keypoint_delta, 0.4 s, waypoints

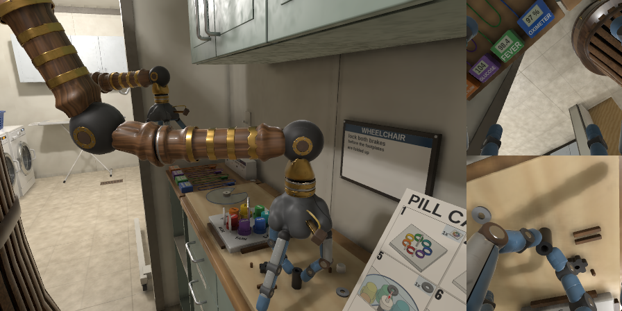R 126 397 529, 0 100 0, -76 0 65, 17, tips 0 -18 178, 131 0 169, 0 18 177, -130 0 170. L -293 257 1175, 0 100 0, 43 0 -90, 195, tips 0 110 179, 110 0 179, 0 -110 179, -110 0 179. Base. Camera 457, -1 25 97, 100 3 0

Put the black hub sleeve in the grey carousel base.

R494478519488500508512500491t500505497i492500504m500492496r505500502 L500500500 B500500500
